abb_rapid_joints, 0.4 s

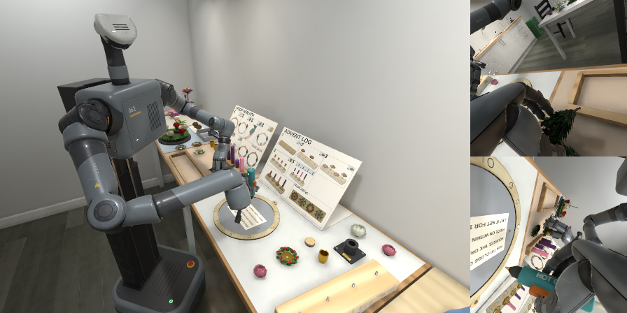R joints 34 39 -39 95 116 -61 -146, 539 30 142, 46 79 -40, -86 50 0, 34, tips 17 20 124, 26 71 125, 6 70 125, -13 41 61. L joints -20 62 -8 136 80 -68 -53, 326 228 66, -2 2 -100, -8 100 2, 54, tips 17 -12 124, 27 -80 125, 6 -83 125, -13 -41 62. Torso joints 742. Base. Camera 706 -723 680, -26 84 -47, 96 29 -1
T_ROB_R: MoveAbsJ [33.9,38.6,-38.5,95.2,115.6,-61.0,-145.9], vmax, fine, tool0;
T_ROB_R: g_MoveTo 34.0;
T_ROB_R: Set_thumb [16.8,19.6,123.7];
T_ROB_R: Set_index [25.7,70.6,125.2];
T_ROB_R: Set_middle [5.6,69.5,124.9];
T_ROB_R: Set_ring [-13.3,41.3,60.5];
T_ROB_L: MoveAbsJ [-19.9,61.7,-8.2,136.3,80.3,-68.0,-53.2], vmax, fine, tool0;
T_ROB_L: g_MoveTo 53.5;
T_ROB_L: Set_thumb [17.3,-11.6,123.7];
T_ROB_L: Set_index [26.5,-79.9,124.8];
T_ROB_L: Set_middle [5.6,-83.3,125.0];
T_ROB_L: Set_ring [-13.3,-41.2,61.7];
Set_torso [741.8];
Set_base [0.0,0.0,0.0];

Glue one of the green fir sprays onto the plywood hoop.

T_ROB_R: MoveAbsJ [33.8,38.7,-38.4,95.2,115.7,-61.0,-145.9], vmax, fine, tool0;
T_ROB_R: g_MoveTo 18.6;
T_ROB_R: Set_thumb [16.9,27.0,122.7];
T_ROB_R: Set_index [25.6,66.6,123.8];
T_ROB_R: Set_middle [5.6,65.8,123.7];
T_ROB_R: Set_ring [-13.3,41.3,60.7];
T_ROB_L: MoveAbsJ [-6.9,45.4,-25.9,133.8,44.3,-64.8,-12.6], vmax, fine, tool0;
T_ROB_L: g_MoveTo 39.0;
T_ROB_L: Set_thumb [17.1,-15.4,123.7];
T_ROB_L: Set_index [26.7,-79.5,124.8];
T_ROB_L: Set_middle [5.6,-79.6,124.8];
T_ROB_L: Set_ring [-13.2,-41.3,61.7];
